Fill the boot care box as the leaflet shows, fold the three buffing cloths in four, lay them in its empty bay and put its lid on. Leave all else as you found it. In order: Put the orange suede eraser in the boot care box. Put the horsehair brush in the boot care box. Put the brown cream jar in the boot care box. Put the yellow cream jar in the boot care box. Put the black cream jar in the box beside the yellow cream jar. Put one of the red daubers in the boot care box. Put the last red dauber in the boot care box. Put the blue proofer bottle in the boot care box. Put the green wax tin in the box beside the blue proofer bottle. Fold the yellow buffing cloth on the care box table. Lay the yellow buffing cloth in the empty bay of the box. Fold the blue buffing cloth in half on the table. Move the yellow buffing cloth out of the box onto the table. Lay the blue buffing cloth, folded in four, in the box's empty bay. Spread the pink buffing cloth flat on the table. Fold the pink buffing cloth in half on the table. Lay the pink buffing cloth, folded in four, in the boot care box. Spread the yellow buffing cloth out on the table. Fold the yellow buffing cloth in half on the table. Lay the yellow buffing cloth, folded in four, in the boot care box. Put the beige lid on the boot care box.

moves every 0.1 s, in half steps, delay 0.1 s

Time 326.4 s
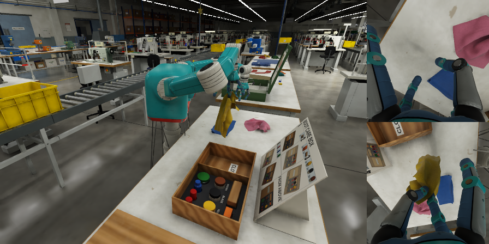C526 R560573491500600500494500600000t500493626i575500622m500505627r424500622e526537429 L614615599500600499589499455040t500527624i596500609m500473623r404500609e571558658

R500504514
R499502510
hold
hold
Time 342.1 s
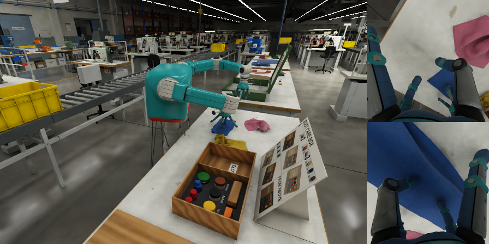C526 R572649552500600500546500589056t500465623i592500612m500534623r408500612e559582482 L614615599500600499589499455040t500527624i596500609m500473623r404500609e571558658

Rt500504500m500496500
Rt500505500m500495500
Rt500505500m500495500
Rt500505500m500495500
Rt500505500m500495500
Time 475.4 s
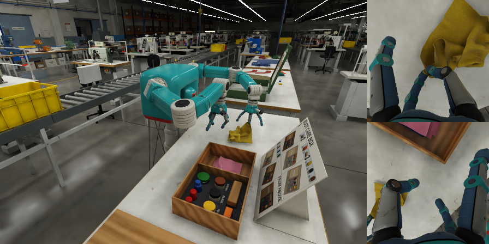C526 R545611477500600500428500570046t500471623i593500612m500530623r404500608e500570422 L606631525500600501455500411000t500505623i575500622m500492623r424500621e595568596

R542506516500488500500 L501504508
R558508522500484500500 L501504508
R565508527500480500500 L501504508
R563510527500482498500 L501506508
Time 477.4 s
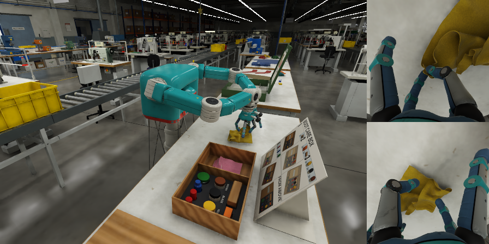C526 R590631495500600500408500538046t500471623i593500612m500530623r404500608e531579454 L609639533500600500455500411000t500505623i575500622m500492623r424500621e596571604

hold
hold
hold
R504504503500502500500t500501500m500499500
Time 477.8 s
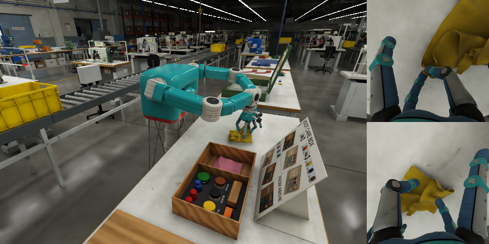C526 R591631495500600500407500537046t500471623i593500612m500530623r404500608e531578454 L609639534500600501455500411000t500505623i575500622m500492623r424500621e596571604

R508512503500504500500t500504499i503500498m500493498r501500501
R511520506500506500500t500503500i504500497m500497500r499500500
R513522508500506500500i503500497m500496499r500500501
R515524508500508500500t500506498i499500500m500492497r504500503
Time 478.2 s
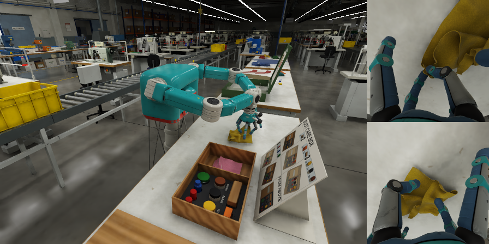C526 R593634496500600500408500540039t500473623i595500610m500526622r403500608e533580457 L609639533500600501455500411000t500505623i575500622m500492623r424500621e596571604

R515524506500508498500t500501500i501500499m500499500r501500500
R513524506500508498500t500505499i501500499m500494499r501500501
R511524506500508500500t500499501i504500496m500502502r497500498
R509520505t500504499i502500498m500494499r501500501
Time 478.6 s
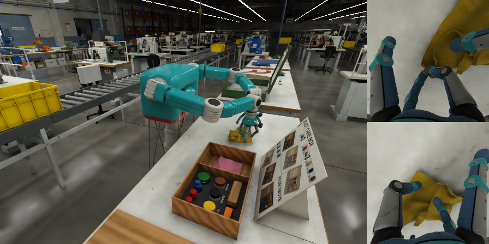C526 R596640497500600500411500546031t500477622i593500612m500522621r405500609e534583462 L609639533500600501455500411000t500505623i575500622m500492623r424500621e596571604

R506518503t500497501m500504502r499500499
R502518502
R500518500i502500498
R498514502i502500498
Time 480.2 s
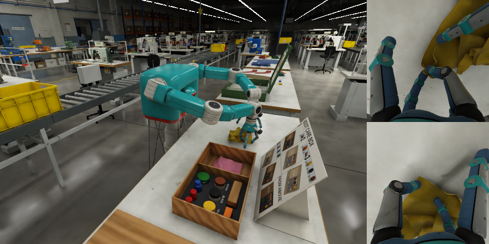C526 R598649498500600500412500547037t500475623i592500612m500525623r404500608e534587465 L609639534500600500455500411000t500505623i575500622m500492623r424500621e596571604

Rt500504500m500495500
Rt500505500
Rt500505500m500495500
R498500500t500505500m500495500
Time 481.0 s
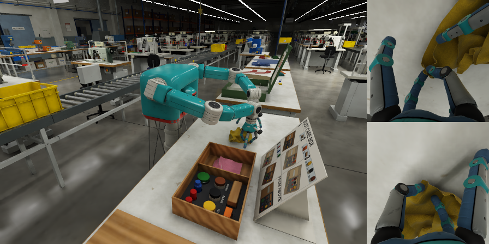C526 R598649498500600500412500547017t500485623i592500612m500516623r404500608e534587465 L609639534500600500455500411000t500505623i575500622m500492623r424500621e596571604

Rt500504500m500495500
Rt500504500m500495500
Rt500504500m500495500
Rt500504500m500495500
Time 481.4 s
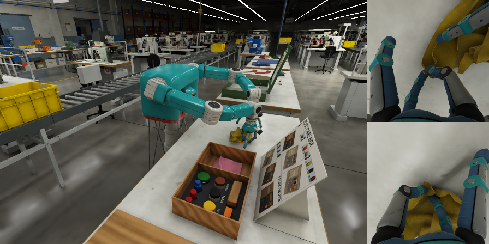C526 R598649498500600500412500547007t500490623i592500612m500510623r404500608e534587465 L609639534500600500455500411000t500505623i575500622m500492623r424500621e596571604

Rt500504500m500495500
Rt500504500m500495500
Rt500505500m500494501
Rm500498500
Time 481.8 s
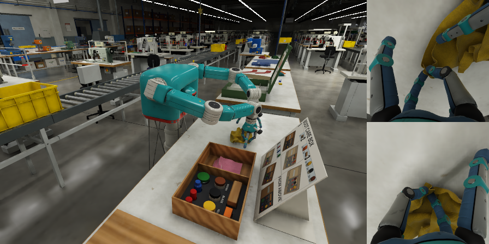C526 R598649498500600500412500547001t500492624i592500612m500507624r404500608e534587465 L609639534500600500455500411000t500505623i575500622m500492623r424500621e596571604

Rt500505497m500493496
Rt500511494i502500498m500485492r503500503
Rt500515491i499500501m500479487r505500504
Ri496500503m500478487
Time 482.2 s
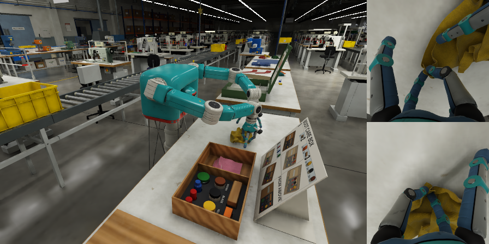C526 R598649498500600500411500547001t500493624i592500612m500507625r405500609e534587465 L609639534500600500455500411000t500505623i575500622m500492623r424500621e596571604

Ri495500503r505500504
Ri495500503r505500504
Ri494500504r505500504
Ri494500503r506500504
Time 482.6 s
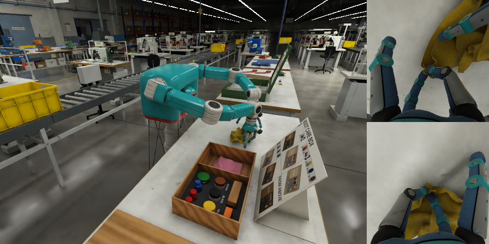C526 R598649498500600500411500547000t500493624i587500616m500506625r410500614e534587465 L609639534500600500455500411000t500505623i575500622m500492623r424500621e596571604

Ri494500503r506500504
R498496500i495500503r505500503 L498492502498500500500
R496490501i494500503r505500503 L498486502
R495478503 L499480504
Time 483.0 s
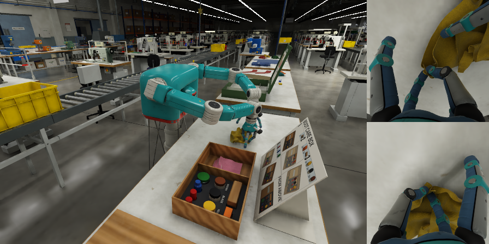C526 R598649498500600500412500547000t500493624i580500620m500506625r417500618e534587464 L609639534500600500455500411000t500505623i575500622m500492623r424500621e596571604

R495468503r503500502 L497476506500498498500
R494464503r503500501 L495472507
R494464503500498500500r502500501 L495470509500498500500
R492464503 L494468511
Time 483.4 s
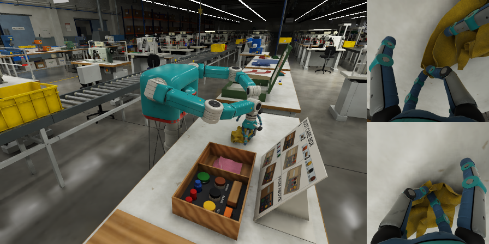C526 R597643498500600500411500546000t500493624i576500622m500506625r421500621e534584462 L609634535501600500456500410000t500505623i575500622m500492623r424500621e597568606

R491464505r502500501 L494464513500498500500
R491462507500498500500 L492458515
R489460507r501500500 L492454517500498500500
R487454508498498500500r501500500 L491450521
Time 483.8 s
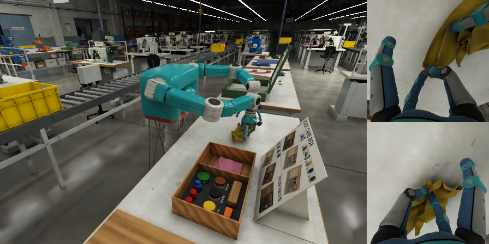C526 R595636499500600500411500545000t500493624i576500622m500506625r422500621e534581461 L608627537500600500457500410000t500505623i575500622m500492623r424500621e597565609

R484448510498496500500r501500500e501470490 L489446521500498500500
R482442514r502500501 L487446522
R480438513500496500500 L487446522500498500500
R478436513 L483446520
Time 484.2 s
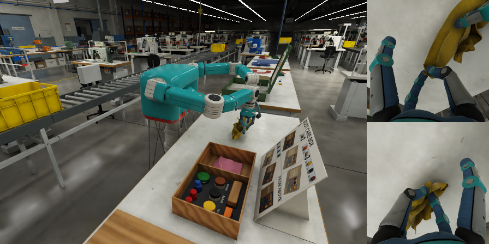C526 R592624502500600499410501543000t500493624i576500622m500506625r424500622e534574458 L606615542501600500458500409000t500505623i575500622m500492623r424500621e598557616

R476434515500496500500 L479446517500498500500
R474436515 L475448517
R472438514 L473450517
R468440516e495454489 L472450516
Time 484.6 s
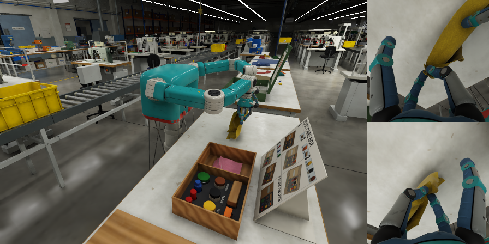C526 R588612504501600499409501541000t500493624i576500622m500506625r425500622e534569457 L602605546501600499459500409000t500505623i575500622m500492623r424500621e597553619

R466440515e495446489 L468450516
R464440515e493450491 L468450516e494474513
R462442515500498502500e491448491 L470452514e492466513
R464442515e491450493 L472450512e492468511
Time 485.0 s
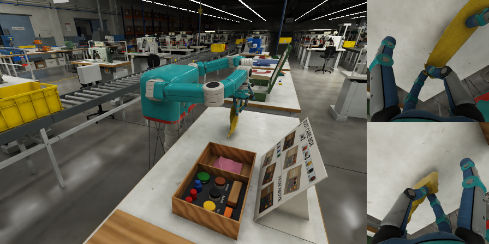C526 R580598508500600500409501541000t500493624i576500622m500506625r425500622e532556455 L595594549501600499459500409000t500505623i575500622m500492623r424500621e595545623

R464448513e489452494 L472460514
R468450512e488450496 L476462511
R472456510e490460499 L479468509
R477464509 L481472507
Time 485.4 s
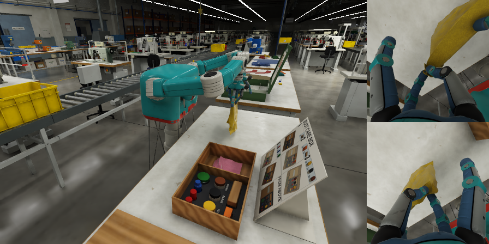C526 R573588511500600499409500541000t500493624i576500622m500506625r425500622e530546454 L590586552501600500459500409000t500505623i575500622m500492623r424500621e594541624

R481472507 L485478508
R485478506 L491482505
R489484505 L494488503
hold
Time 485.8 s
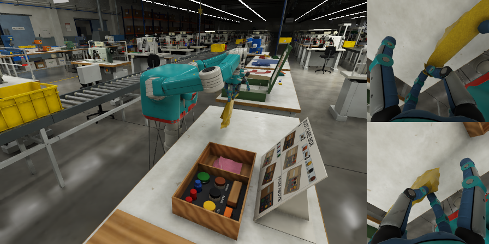C526 R570583512500600499409500541000t500493624i576500622m500506625r425500622e530544454 L588582553501600500459500409000t500505623i575500622m500492623r424500621e594539625

L498496502
hold
hold
hold
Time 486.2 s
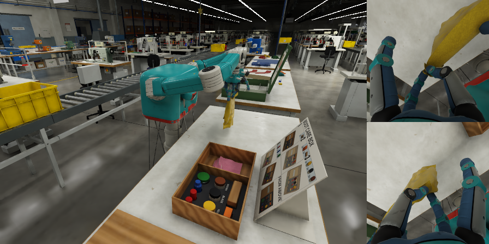C526 R569582512500600500409500541000t500493624i576500622m500506625r425500622e530544454 L587581553501600500459500409000t500505623i575500622m500492623r424500621e593539625

hold
hold
hold
hold
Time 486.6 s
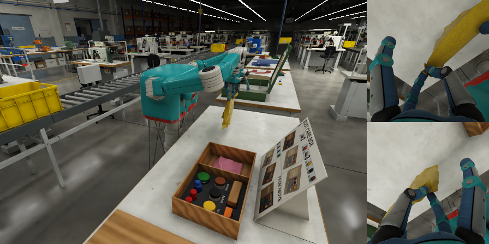C526 R569582512500600500409500541000t500493624i576500622m500506625r425500622e530544454 L587581553501600500459500409000t500505623i575500622m500492623r424500621e593539625

hold
hold
hold
hold
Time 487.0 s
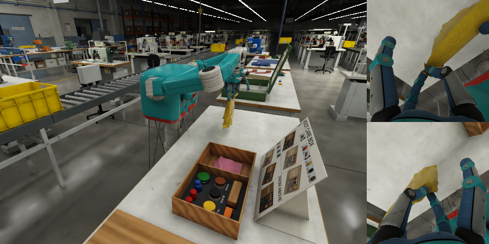C526 R569582512500600500409500541000t500493624i576500622m500506625r425500622e530544454 L587581553501600500459500409000t500505623i575500622m500492623r424500621e593539625

hold
hold
hold
hold
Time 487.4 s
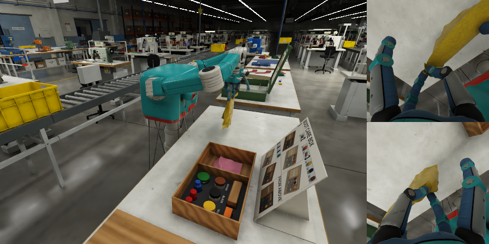C526 R569582512500600500409500541000t500493624i576500622m500506625r425500622e530544454 L587581553501600500459500409000t500505623i575500622m500492623r424500621e593539625

hold
hold
hold
hold
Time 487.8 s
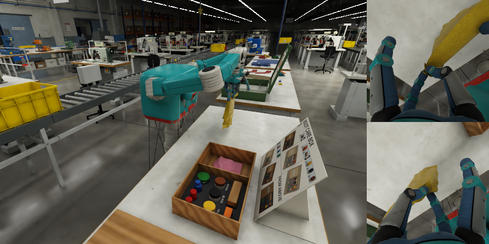C526 R569582512500600500409500541000t500493624i576500622m500506625r425500622e530544454 L587581553501600500459500409000t500505623i575500622m500492623r424500621e593539625

hold
hold
hold
hold
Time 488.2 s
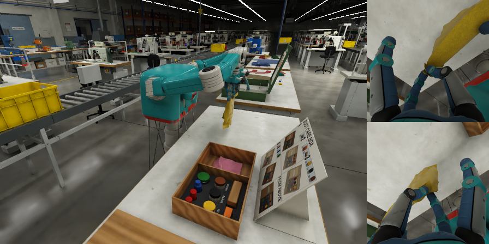C526 R569582512500600500409500541000t500493624i576500622m500506625r425500622e530544454 L587581553501600500459500409000t500505623i575500622m500492623r424500621e593539625

hold
hold
hold
hold
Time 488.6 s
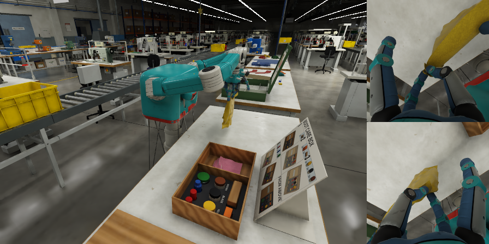C526 R569582512500600500409500541000t500493624i576500622m500506625r425500622e530544454 L587581553501600500459500409000t500505623i575500622m500492623r424500621e593539625

hold
hold
hold
hold
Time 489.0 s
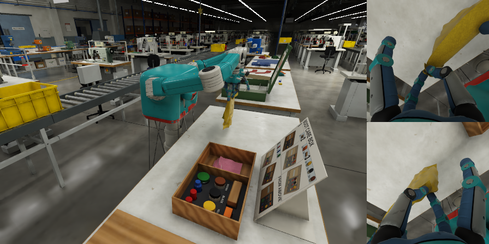C526 R569582512500600500409500541000t500493624i576500622m500506625r425500622e530544454 L587581553501600500459500409000t500505623i575500622m500492623r424500621e593539625

hold
hold
hold
hold
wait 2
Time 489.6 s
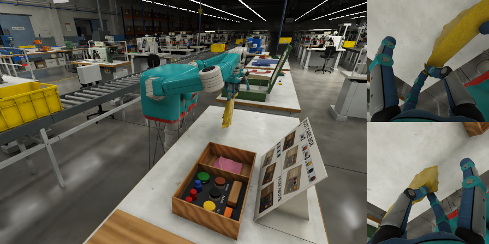C526 R569582512500600500409500541000t500493624i576500622m500506625r425500622e530544454 L587581553501600500459500409000t500505623i575500622m500492623r424500621e593539625

R492498503 L492498503
R485498506 L485498506
R479498509 L479498509
R472498510 L474498513
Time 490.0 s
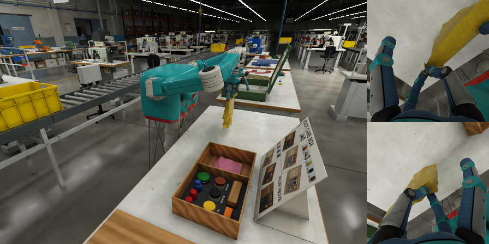C526 R567582513500600500409500541000t500493624i576500622m500506625r425500622e529544454 L585582554501600500459500409000t500505623i575500622m500492623r424500621e593539626

R466500513 L466500515
R459500517 L459502519
R453500518 L455502520
R449500519 L451502521500500502500
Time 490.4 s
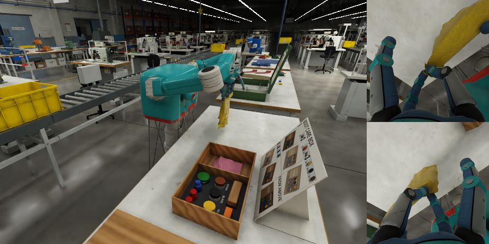C526 R560583516500600500409500541000t500493624i576500622m500506625r425500622e529543453 L578582558501600500459500409000t500505623i575500622m500492623r424500621e593538629

R449502519500500498500 L448502523
R451504519 L451504521
R455514520 L457514518
R463526517e502504500 L466526515
